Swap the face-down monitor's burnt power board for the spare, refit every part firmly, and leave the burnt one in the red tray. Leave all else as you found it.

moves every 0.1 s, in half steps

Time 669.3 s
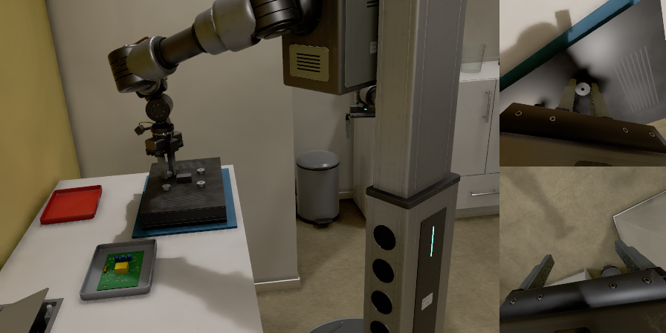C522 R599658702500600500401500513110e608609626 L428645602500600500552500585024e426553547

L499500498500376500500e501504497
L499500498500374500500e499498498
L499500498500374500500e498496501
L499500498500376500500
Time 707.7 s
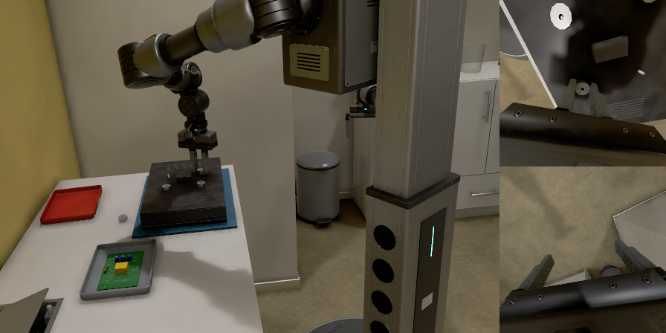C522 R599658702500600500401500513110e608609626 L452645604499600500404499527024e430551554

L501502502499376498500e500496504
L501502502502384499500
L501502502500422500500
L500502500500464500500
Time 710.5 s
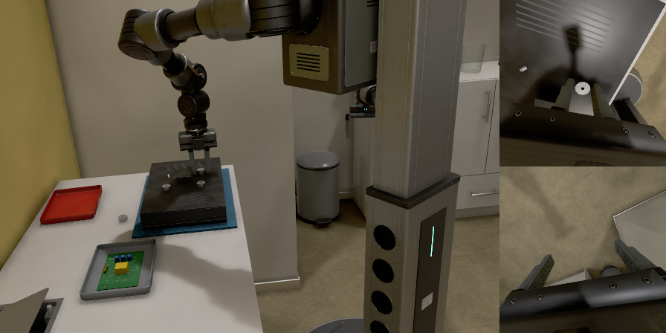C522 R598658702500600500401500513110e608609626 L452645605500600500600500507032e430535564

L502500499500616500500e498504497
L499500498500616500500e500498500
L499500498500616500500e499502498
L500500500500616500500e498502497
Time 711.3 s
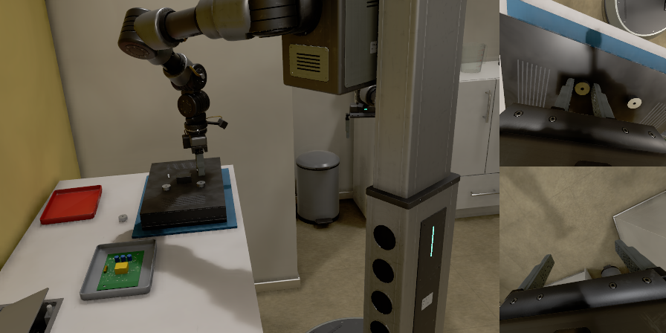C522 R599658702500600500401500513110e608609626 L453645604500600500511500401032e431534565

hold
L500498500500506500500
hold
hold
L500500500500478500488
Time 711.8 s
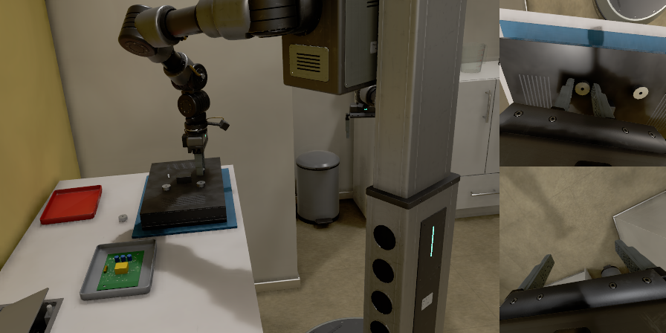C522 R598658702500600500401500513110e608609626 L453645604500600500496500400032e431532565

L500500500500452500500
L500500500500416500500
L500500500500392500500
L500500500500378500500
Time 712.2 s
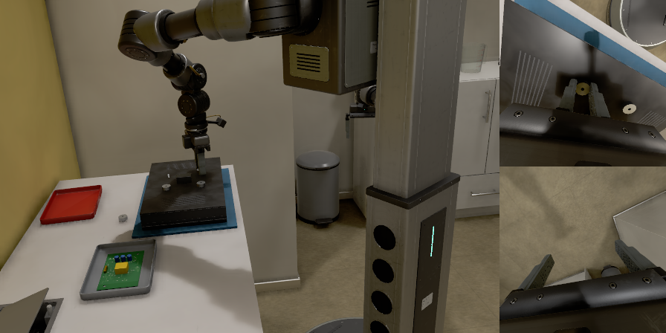C522 R598658702500600500401500513110e608609626 L453645605500600500543500410023e430536563

L499500498500374500500
L499500498500376500500
L499500498500374500500
L501500497500374500500
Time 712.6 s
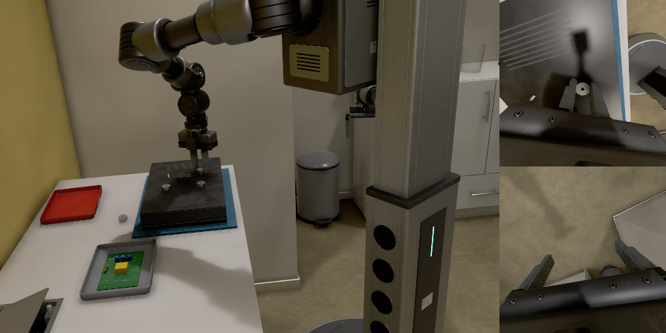C522 R599658702500600500401500513110e608609626 L453645605500600500596500471023e429542559

L501500497500376500500
L501500497500376500500e499520487
L502500499500374500500
L502500499500374500500
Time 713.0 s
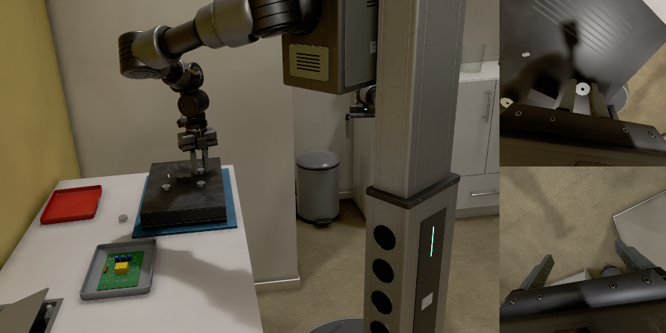C522 R599658702500600500401500513110e608609626 L452645605500600500586500551023e429546557

L502500499500374500500
L502500499500376500500
L502500499500376500500e503520489
L502500499502376499500e500506496
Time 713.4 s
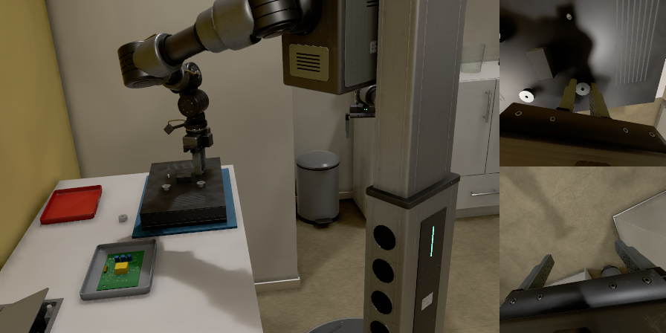C522 R598658702500600500401500513110e608609626 L452645605500600500519500598023e430551554

L502500499502374499500e499500498
L502500499500374500500e499496503
L502500499500374500500e501502502
L503500501500374500500e501500502
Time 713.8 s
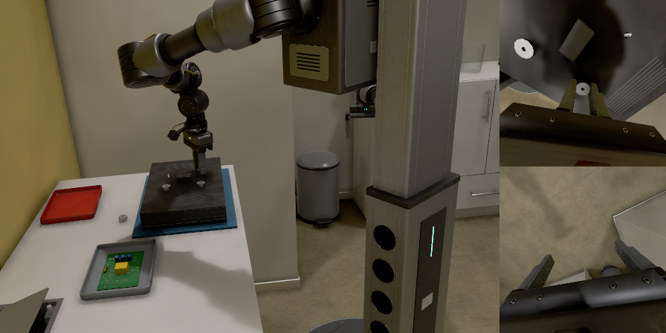C522 R598658702500600500401500513110e608609626 L452645604500600500440500580023e430551554

L503502501500374500500
L503502501500374500500e501498502
L501502502502376499500
L501502502502376499500e497494499
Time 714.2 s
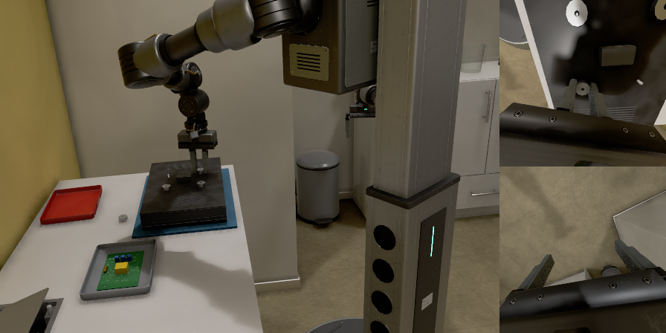C522 R599658702500600500401500513110e608609626 L452645604500600500400500509023e430552554

L501502502502382499500
L500502500500420500500e500500500
hold
hold
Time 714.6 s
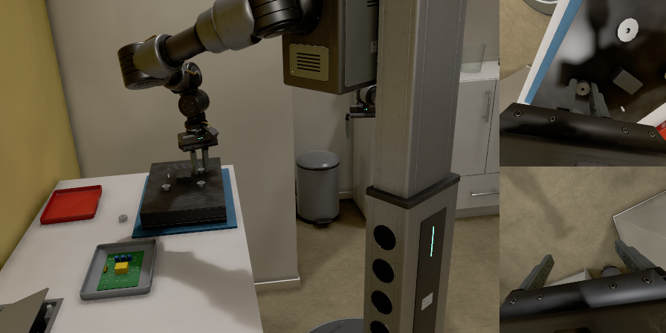C522 R599658702500600500401500513110e608609626 L453645604500600500411500455023e430552554

hold
L500502500500522500509
L500502500500550500500
L500502500500584500500
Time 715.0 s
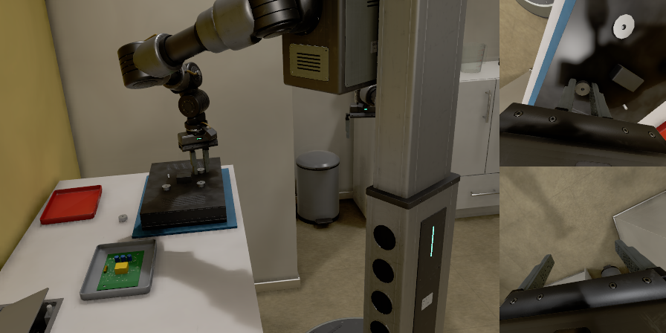C522 R599658702500600500401500513110e608609626 L453645604500600500406500467032e430551554

L499500503500608500500e497476511
L500498500500622500500
L500498500500626500500
L500498500500624500500e498474513
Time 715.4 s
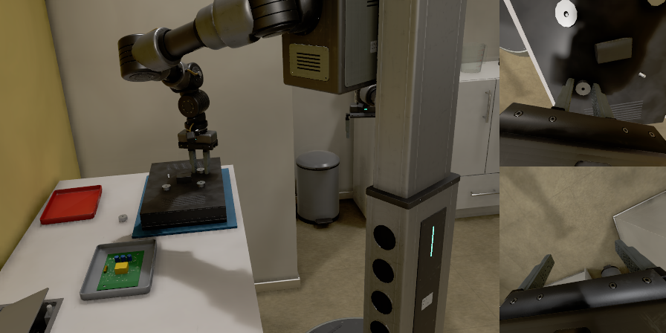C522 R599658702500600500401500513110e608609626 L453645605500600500409500542032e429547556

L500500500500624500500
L500500500500624500500e500470516
L500500500500626500500
L500498500500624500500
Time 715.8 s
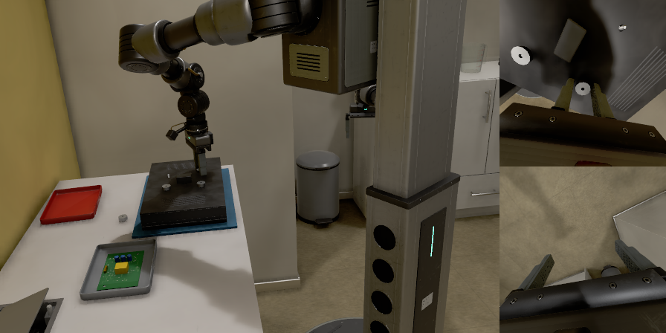C522 R598658702500600500401500513110e608609626 L453645605500600500469500595032e429542559

L500498500500626500500e504470519
L499500498500626500500
L500500500500624500500
L500500500501626502500e503486510
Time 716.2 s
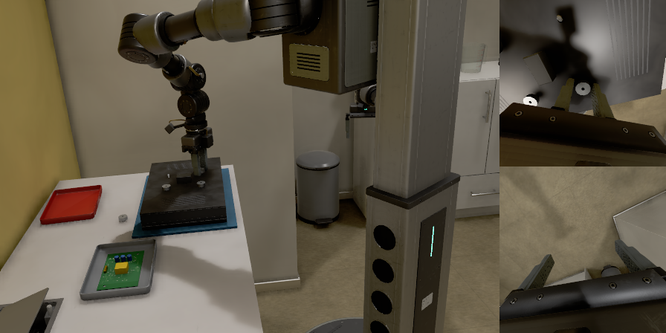C522 R599658702500600500401500513110e608609626 L453645604500600500551500586032e430536563

L500498500500624500500
L500500500500624500500e499498498
L500500500500626500500e499502498
L501502497500626500500e498504497
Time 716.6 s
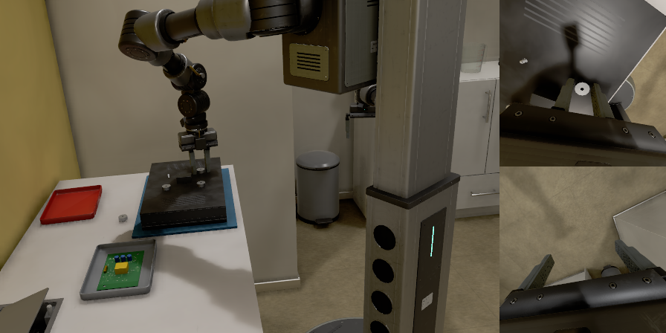C522 R599658702500600500401500513110e608609626 L453645605500600500598500520032e430535564

L500498500500624500500e498500497
L500498500500624500500e499500498
L500500500500624500500e499500498
L500500500500626500500e500498500
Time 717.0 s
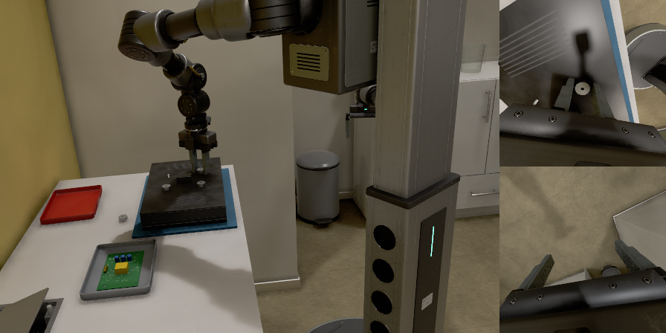C522 R599658702500600500401500513110e608609626 L453645604500600500581500442032e430535563

L500500500500626500500e501498502
L500500500500626500500
L500500500500618500500
L500498500500580500500
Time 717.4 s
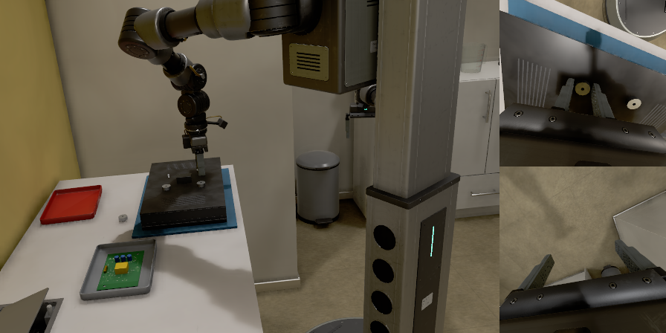C522 R599658702500600500401500513110e608609626 L453645605500600500512500401032e431533565

hold
hold
hold
hold
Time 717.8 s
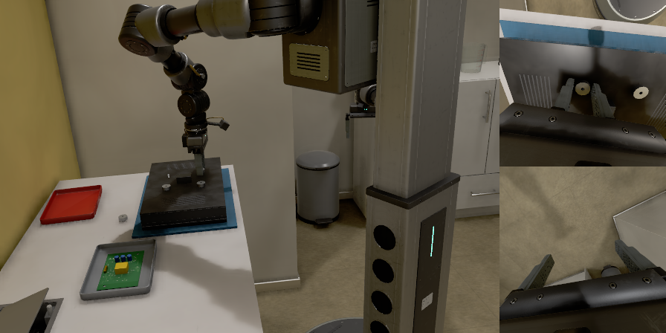C522 R598658702500600500401500513110e608609626 L452645605500600500496500400032e431532565

hold
L500502500
hold
hold
hold
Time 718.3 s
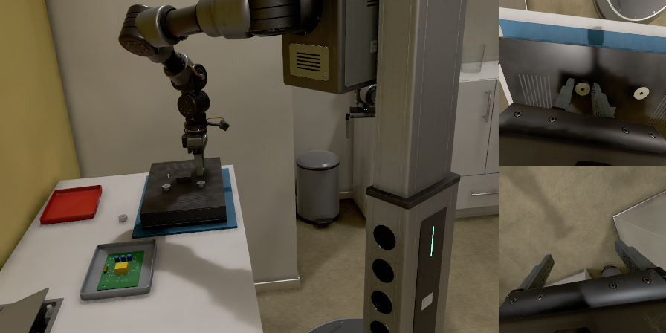C522 R599658702500600500401500513110e608609626 L452645605500600500496500400032e431532565

L502500499500478500488
L502500499500452500500
L500500500500420500500
L500500500500398500500
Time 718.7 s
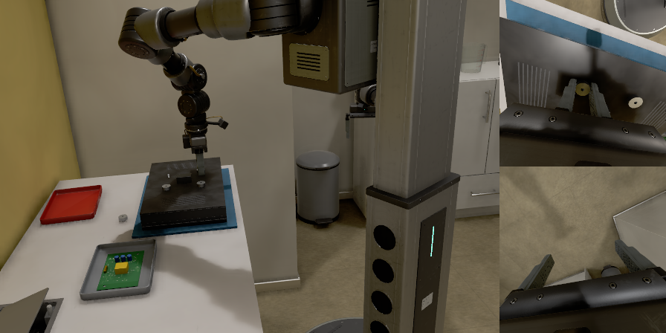C522 R599658702500600500401500513110e608609626 L453645605500600500524500403024e431534564

L500500500500386500500
L500500500500384500500
L499500498500382500500
L499500498500380500500
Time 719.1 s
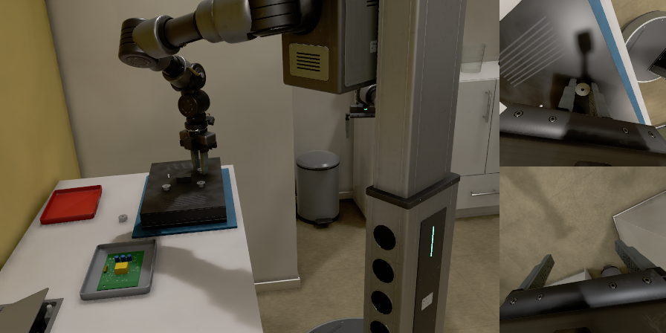C522 R599658702500600500401500513110e608609626 L453645605500600500585500447024e430540561

L499500498502382499500
L501500497502382499500
L502500499500382500500
L502500499500380500500e501522490
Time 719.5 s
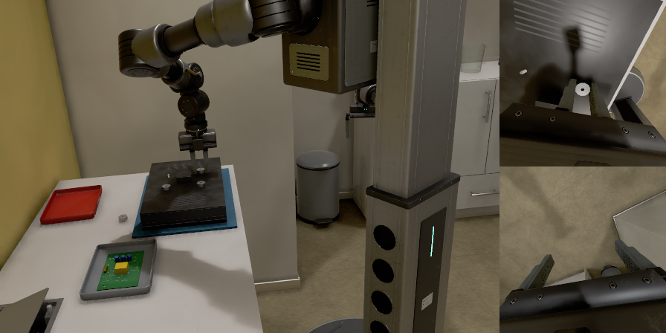C522 R599658702500600500401500513110e608609626 L452645605500600501597500523024e429545557

L502500499500382500500
L502500499500382500500
L502500499499380498500
L502500499499380498500
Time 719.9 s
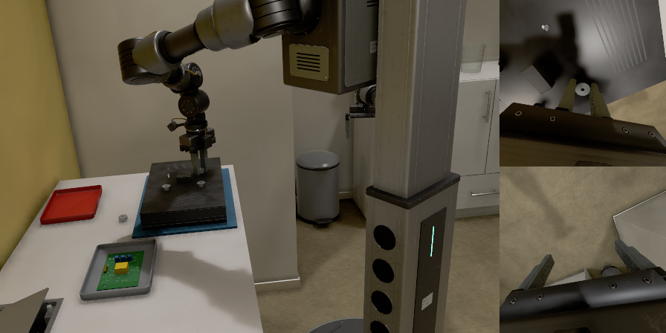C522 R598658702500600500401500513110e608609626 L452645605500600500551500586024e429550555

L502500499500382500500e501510495
L502500499500382500500e499500498
L502500499500382500500
L502500499500382500500e500498500
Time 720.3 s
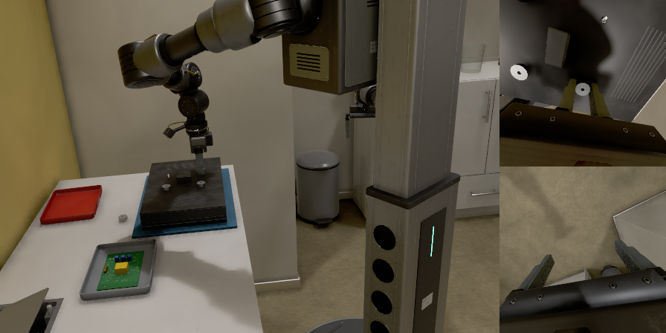C522 R599658702500600500401500513110e608609626 L452645604500600500475500597024e430552554

L500500500502382499500
L500500500502382499500e498494501
L500500500500382500500
L500500500500382500500e499492505
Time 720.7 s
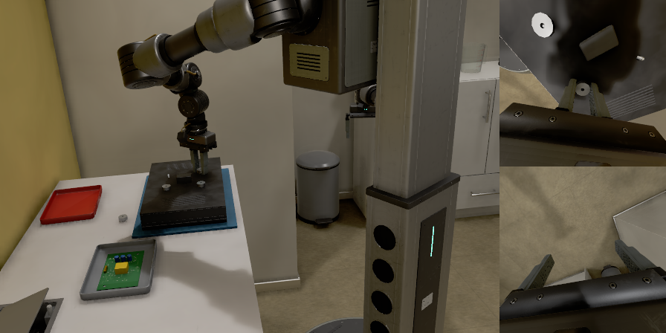C522 R599658702500600500401500513110e608609626 L452645604500600500414499551024e430552554

L500500500500382500500
L500498500500390500500e498494501
L500496500499426498500
L500494500500466500500e497482506
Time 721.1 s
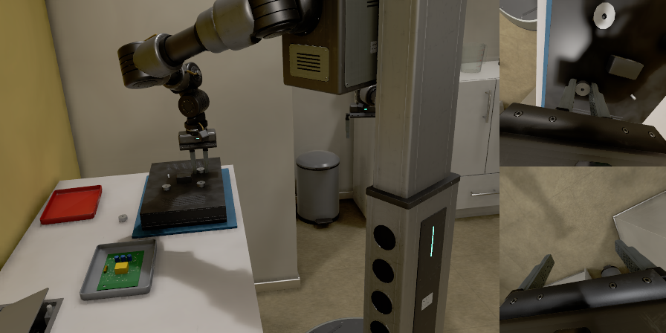C522 R599658702500600500401500513110e608609626 L452645604500600500401500483024e430551554

hold
hold
hold
hold
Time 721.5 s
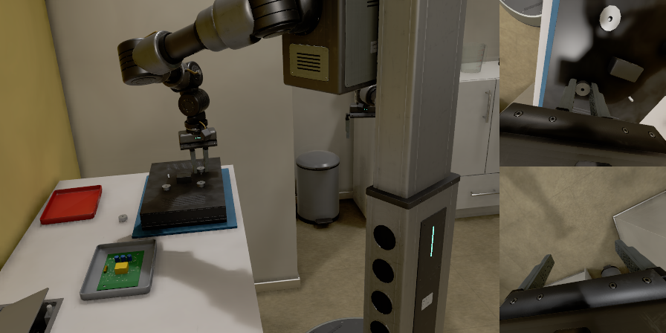C522 R599658702500600500401500513110e608609626 L453644605500600500402500480024e429550555

L494478497500522500500
L483458491500546500500
L455454475500574500500
L426470458499592498500
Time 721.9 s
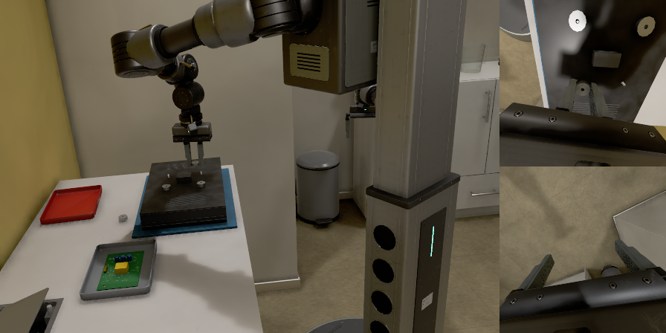C522 R599658702500600500401500513110e608609626 L447638602499600500401499514024e426545553

L404484447499604498500
L396494445500606500500e465458437
L398500444500606500500e471458443
L399500446500608500500
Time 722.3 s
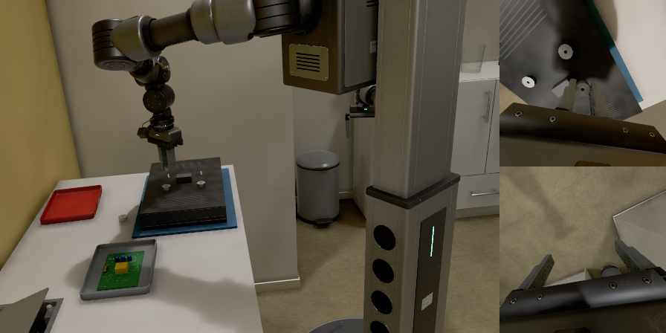C522 R598658702500600500401500513110e608609626 L428637591500600500434500575024e420537541

L398498444500608500500
L397500443501608502500
L398506444501606502500
L401516447500608500500
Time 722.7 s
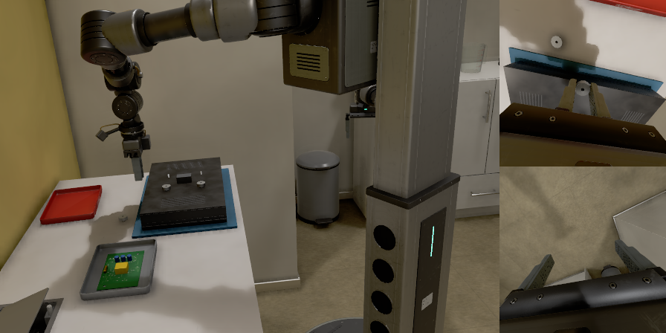C522 R598658702500600500401500513110e608609626 L408637580500600500499500600024e416532532

L419544457500608500500e501504502
L442572469500608500500e510532513
L469586483501608502500e514558520
L489586493501606502500e518564522
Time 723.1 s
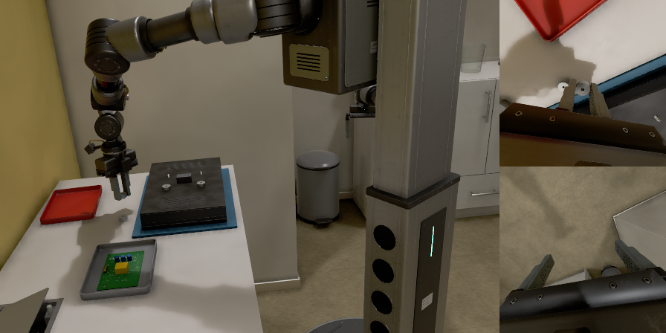C522 R599658702500600500401500513110e608609626 L398650574501600500566500576024e418537534

L499568498501590502500e517552520
L503550501501572502500e515540517
L503532501500542500500
L503522501
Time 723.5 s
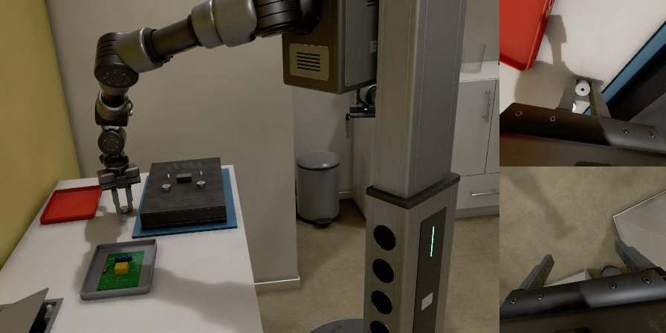C522 R599658702500600500401500513110e608609626 L398660574500600500590500543024e421545537

hold
L500504500
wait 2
L500502500500502500514
hold
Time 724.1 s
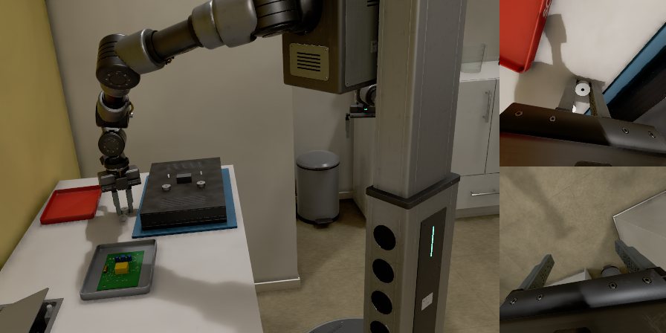C522 R599658702500600500401500513110e608609626 L398660574500600500591500542024e421546538

hold
hold
L500496500
L500476500500510500500
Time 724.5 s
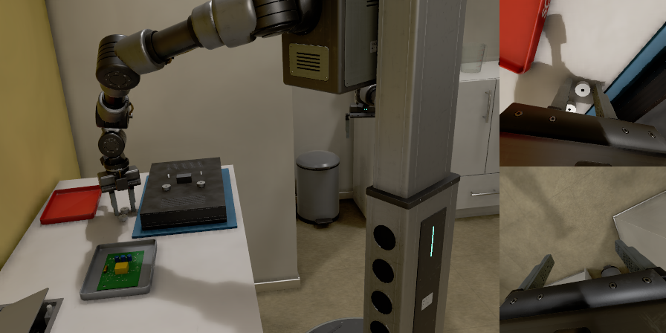C522 R598658702500600500401500513110e608609626 L398661574500600500591500542038e421546538

L500452500500526500500
L502424499500556500500e478440471
L509408499502582499500e475432461
L532404502502600499500e477432458
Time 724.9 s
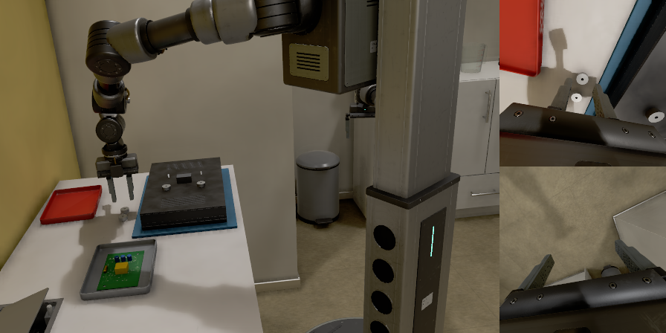C522 R598658702500600500401500513110e608609626 L398648575500600500599500510038e417536533

L560418504500604500500
L587448507500604500500e492460482
L603476509500604500500e498486492
L605494508499604498500e501506502
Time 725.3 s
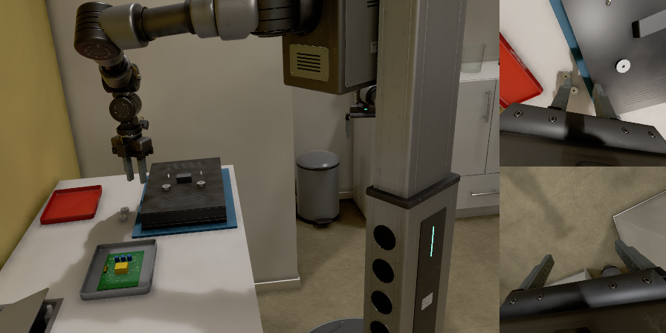C522 R599658702500600500401500513110e608609626 L413637576500600501583501444038e415528528

L595498507499604498500e503502512
L575500505499604498500
L558500503500598500500
L534500503500564500500
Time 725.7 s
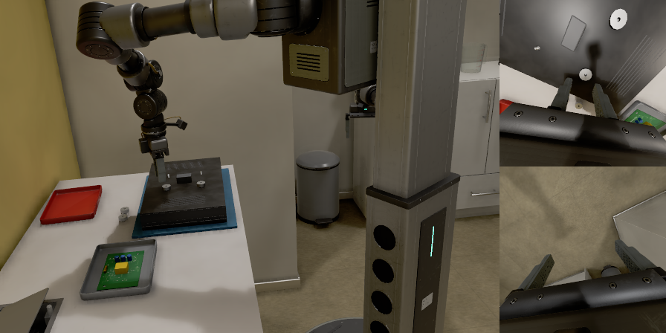C522 R598658702500600500401500513110e608609626 L428636577500600500528500404038e416527531

L514500501500528500500
hold
hold
hold
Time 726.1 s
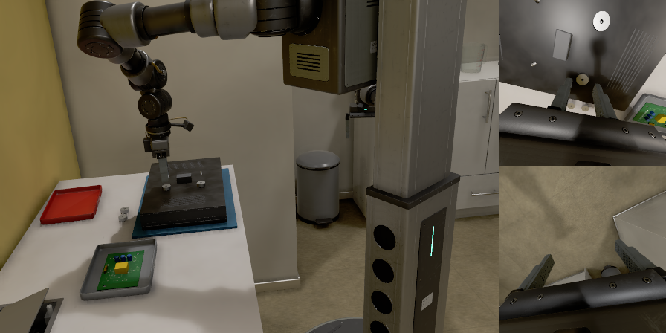C522 R598658702500600500401500513110e608609626 L430636577500600500516500401038e416527532

L500514500500502500500
L500530500
L500538500500504500500
L500536500500504500500
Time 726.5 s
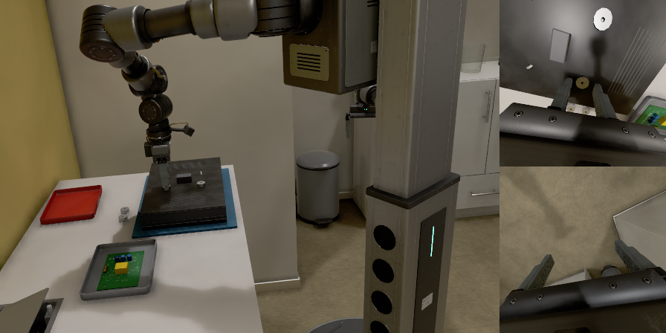C522 R599658702500600500401500513110e608609626 L430641577500600500515500401038e417530533

L500528500500504500500
L501522497500504500500
L500512500
hold
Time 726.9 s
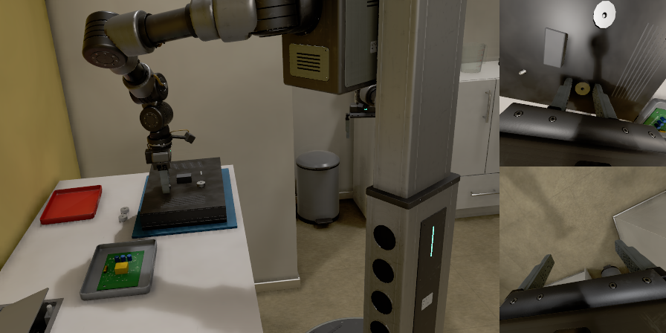C522 R599658702500600500401500513110e608609626 L430645577500600500512500401038e417533534

hold
hold
L500500500500500500482
hold
hold
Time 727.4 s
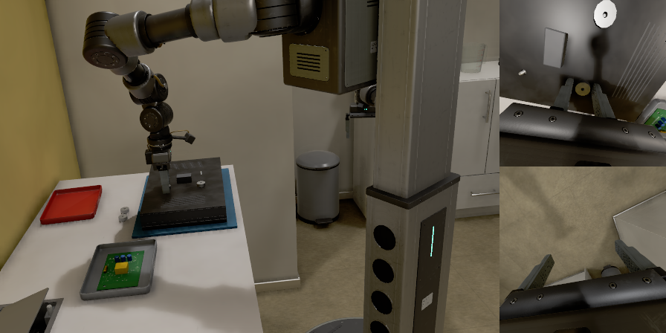C522 R599658702500600500401500513110e608609626 L430646577500600500512500401027e417533534

hold
hold
hold
L502498499500488500500
L502498499500468500500
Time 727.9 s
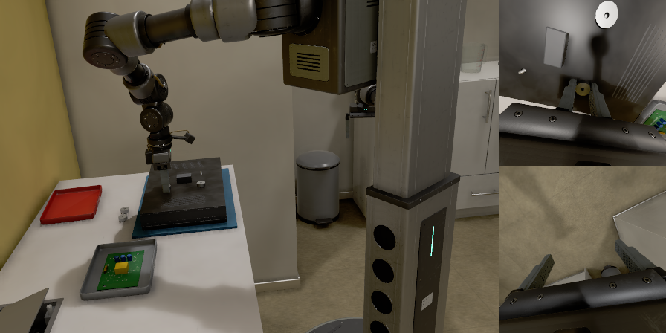C522 R598658702500600500401500513110e608609626 L430646577500600500517500401024e417533534

L502498499499436498500
L502498499499406498500
L500498500500386500500
L500498500500378500500e500516488
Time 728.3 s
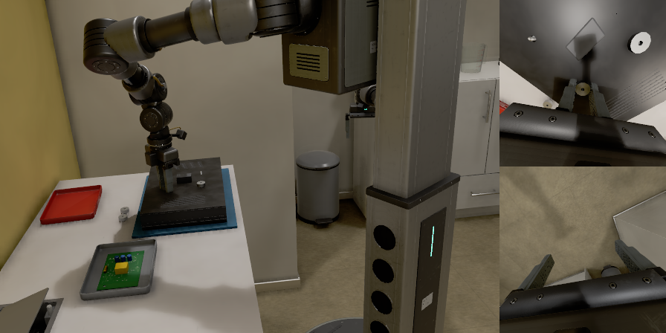C522 R598658702500600500401500513110e608609626 L430646577500600500571500430024e417536532

L500498500500374500500
L500498500500374500500
L500498500500376500500
L500498500500376500500
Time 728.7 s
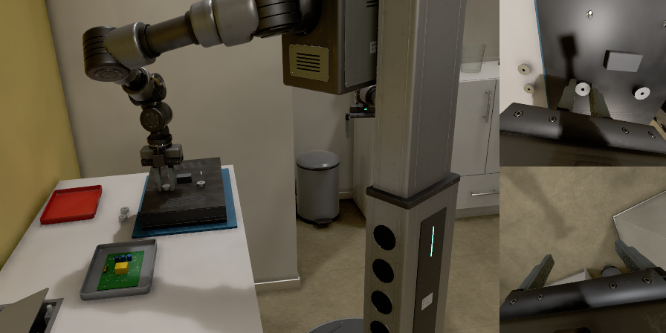C522 R598658702500600500401500513110e608609626 L430646577500600500600500506024e417540529

L500498500500376500500
L500498500500376500500e502514492
L500498500500378500500
L500498500500376500500
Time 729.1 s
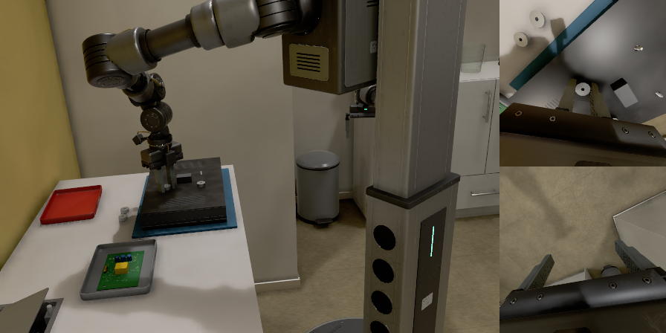C522 R599658702500600500401500513110e608609626 L430645577500600500564500577024e418543527

L500498500500376500500
L500498500500374500500
L500498500500376500500
L500498500500376500500e503514494
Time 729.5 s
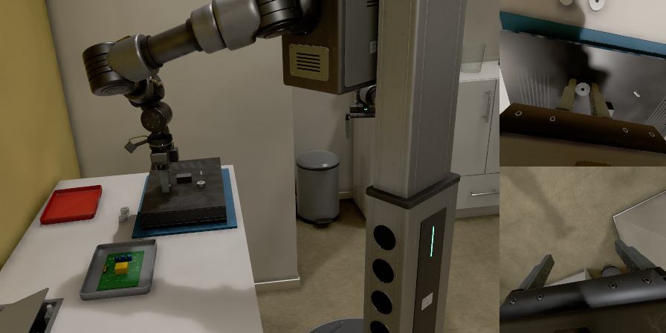C522 R598658702500600500401500513110e608609626 L430645577500600500486500599024e419548525

L500498500499376498500
L500498500499376498500
L500498500500376500500
L500498500498376501500
